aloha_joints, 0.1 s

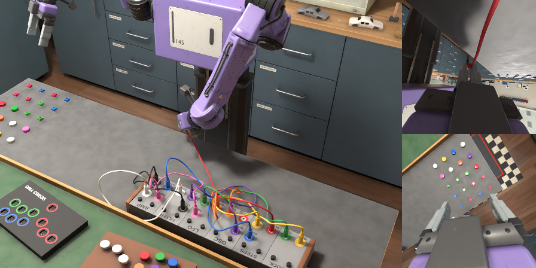R joints 67 117 133 130 65 100 -167, 355 -473 240, 39 -19 -90, -43 -90 0, 94. L joints 137 10 11 114 48 -64 50, 352 84 61, -41 -60 -69, 80 -60 5, 10. Torso joints 731. Base. Camera 1394 691 972, -70 -37 -62, -46 89 0
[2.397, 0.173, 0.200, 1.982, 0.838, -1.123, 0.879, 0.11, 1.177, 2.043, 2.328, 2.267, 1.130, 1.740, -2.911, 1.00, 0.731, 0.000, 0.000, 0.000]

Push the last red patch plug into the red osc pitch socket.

[2.589, 0.124, 0.161, 1.974, 0.753, -1.250, 0.964, 0.00, 1.176, 2.041, 2.330, 2.267, 1.130, 1.742, -2.910, 1.00, 0.731, 0.000, 0.000, 0.000]
